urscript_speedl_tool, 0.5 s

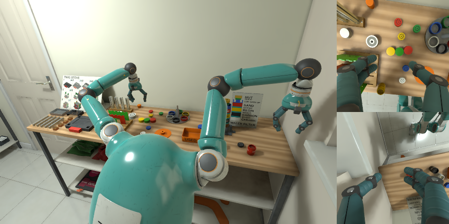R 446 432 589, 0 100 0, -89 0 45, 49, tips 0 -34 146, 12 32 147, -12 32 147. L -237 523 1128, 5 98 19, 97 0 -23, 70, tips 0 44 146, 12 -43 147, -12 -43 147. Base. Camera 708, -3 49 87, 100 6 0

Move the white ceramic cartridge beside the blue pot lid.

speedl(in_tool([0.000, 0.000, 0.000, 0.00, 0.00, 0.00]), a=5) # right
rq_move(149) # right
set_thumb([0.000, 0.000, 0.000]) # right
set_index([0.000, 0.000, 0.000]) # right
set_middle([0.000, 0.000, 0.000]) # right
speedl(in_tool([0.021, -0.136, 0.189, 0.02, 0.10, -0.12]), a=5) # left
rq_move(112) # left
set_thumb([0.000, 0.000, 0.000]) # left
set_index([0.000, 0.000, 0.000]) # left
set_middle([0.000, 0.000, 0.000]) # left
set_base([0.000, 0.000, 0.000])
